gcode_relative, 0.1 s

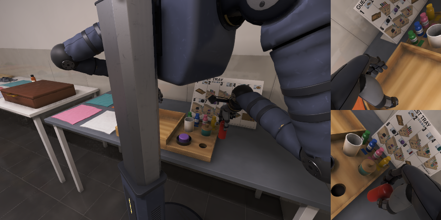R 325 -19 138, 1 0 -100, 67 74 1, 28, tips 15 23 124, 24 66 125, 7 66 125, -10 42 56, -22 42 51. L 189 370 163, 0 0 -100, -100 -6 0, 72, tips 15 -3 124, 21 -90 125, 4 -90 125, -13 -91 122, -27 -92 108. Base. Camera -282 -368 534, 54 72 -43, 80 -61 -2

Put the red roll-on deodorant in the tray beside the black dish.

T1 G91 G1 X-16.9 Y8.7 Z-0.2 A0.0 B-0.1 C1.9 S13.5
T1 M100 (ring) 0.5 1.0 -0.5
T2 G91 G1 X0.0 Y0.0 Z0.0 A0.0 B0.0 C0.0 S72.3
